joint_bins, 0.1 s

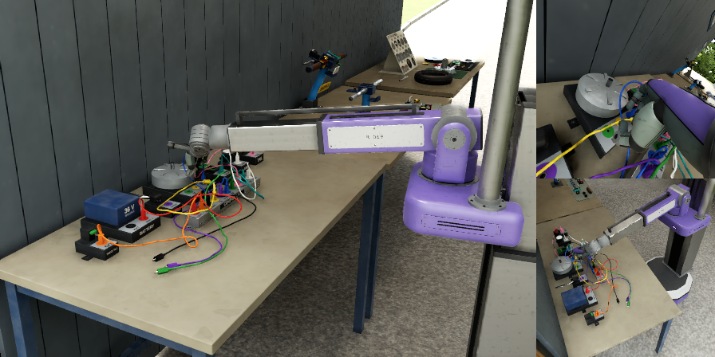R joints -1 83 248 -49 -62 90, 877 -105 113, 26 -13 -96, 34 -92 22, 9, tips 17 28 104, 18 67 105, 6 36 87, -9 32 78, -18 32 70. Torso joints 693. Base. Camera 87 1556 805, 27 -89 -37, -95 -30 1

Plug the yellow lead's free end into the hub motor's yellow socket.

128 129 131 134 131 95 24 128 128 128 128 128 128 128 128 128 128 128 128 128 128 128 128 128 128 128
